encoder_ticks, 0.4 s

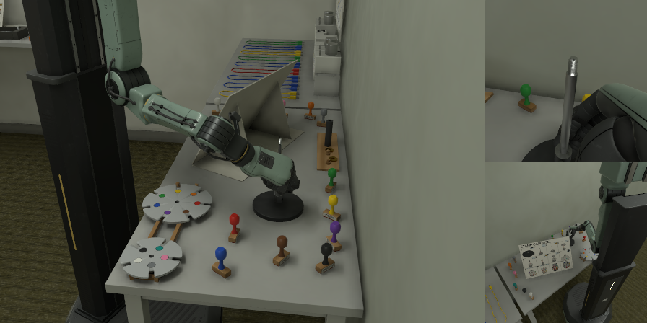R joints 13 -7 97 42 -69 -25, 485 85 76, -13 48 -87, 97 25 0, 14, tips 19 40 148, 31 73 150, 8 73 149, -13 51 68. Torso joints 798. Base. Camera 956 -895 728, -45 76 -47, 86 51 0
2194,1967,3150,2529,1259,1763,14,19,40,148,31,73,150,8,73,149,-13,51,68,798,0,0,2048

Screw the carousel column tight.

2160,1907,3203,2470,1383,1911,0,21,54,144,30,65,147,8,68,147,-13,52,68,798,0,0,2048
